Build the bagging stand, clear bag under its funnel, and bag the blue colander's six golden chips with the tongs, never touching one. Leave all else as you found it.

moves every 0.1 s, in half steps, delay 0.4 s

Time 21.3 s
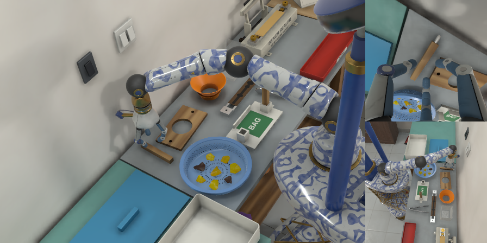C546 R432815536500600500563500578045t500469647i527515647m474516647e512741539

R500532500
R500518500
hold
hold
hold
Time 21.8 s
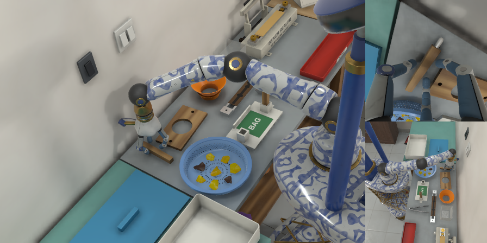C546 R432827537500600500563500578045t500469647i527515647m474516647e511747540

Rt500504500i496498500m503498500
Rt500505500i495497500m504497500
Rt500505500i495497500m504497500
Rt500505500i495497500m504497500
Rt500505500i495497500m504497500
Rt500505500i495497500m504498500
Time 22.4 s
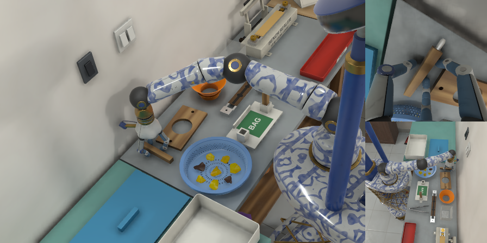C546 R432828537500600500563500578042t500471647i525514647m475515647e511747540

Rt500505500i495497500m504498500
Rt500500499i499500500m505497500
Rt500499499i500500499
Rm505496499
Rm505496499
